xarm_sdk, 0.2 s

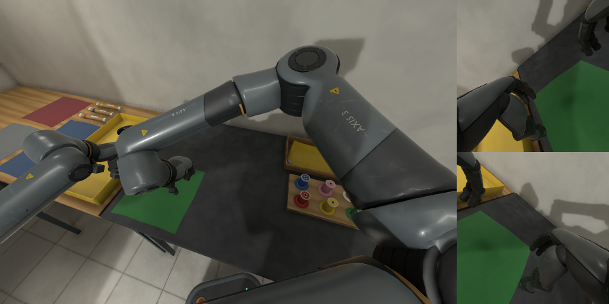R 444 74 88, 0 -1 -100, 88 -48 1, 60, tips 17 9 124, 27 85 124, 6 85 125, -13 40 67. L 531 245 92, -1 0 -100, -88 48 0, 59, tips 17 -9 124, 27 -85 125, 6 -85 124, -13 -40 67. Base. Head -12 48. Camera 127 -16 553, 65 -14 -74, -21 -98 0
right.set_servo_cartesian([443.6, 74.2, 88.2, 179.7, 0.2, 61.2])
right.set_gripper_position(527)
right.move_thumb(16.9, 8.9, 123.7)
right.move_index(27.0, 84.9, 124.4)
right.move_middle(5.6, 85.0, 124.5)
right.move_ring(-13.1, 40.0, 66.6)
left.set_servo_cartesian([531.0, 244.8, 91.7, 179.7, -0.1, -118.8])
left.set_gripper_position(526)
left.move_thumb(16.7, -9.0, 123.8)
left.move_index(27.0, -84.8, 124.8)
left.move_middle(5.6, -85.0, 124.4)
left.move_ring(-13.1, -40.5, 67.0)
base.move(0.0, 0.0, 0.0)
head.move(-11.9, 48.1)

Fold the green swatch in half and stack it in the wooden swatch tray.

right.set_servo_cartesian([443.8, 74.4, 70.5, 179.7, 0.2, 61.2])
right.set_gripper_position(526)
right.move_thumb(17.0, 8.7, 123.7)
right.move_index(26.8, 85.1, 124.4)
right.move_middle(5.6, 85.2, 124.6)
right.move_ring(-13.1, 39.9, 66.7)
left.set_servo_cartesian([531.9, 243.7, 74.0, 179.7, -0.2, -118.8])
left.set_gripper_position(524)
left.move_thumb(16.8, -8.8, 123.8)
left.move_index(26.8, -85.0, 124.8)
left.move_middle(5.6, -85.2, 124.4)
left.move_ring(-13.2, -40.4, 67.1)
head.move(-11.8, 48.1)
